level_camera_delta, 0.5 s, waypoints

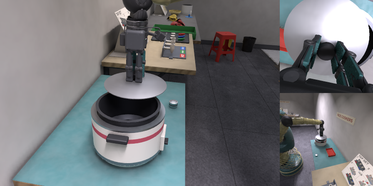R -4 289 674, 0 100 0, -18 0 -98, 35. Camera 545, 2 47 88, 100 -3 0

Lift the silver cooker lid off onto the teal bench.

R559520680500500500490
